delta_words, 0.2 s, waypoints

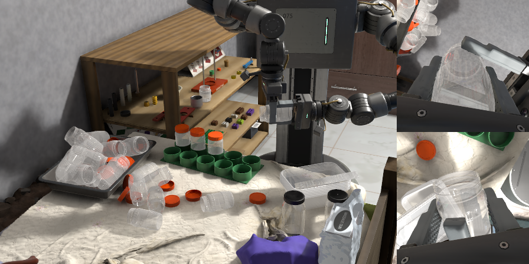R 205 659 1460, 0 100 0, -3 0 100, 55. L 210 655 1461, -100 0 -4, 1 -97 -22, 54. Base. Camera 923, -2 44 90, 100 5 0

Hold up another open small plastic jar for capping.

R right 1 away 1 tipaway 0 open 15 L left 1 tipaway 0 close 10 B500500500
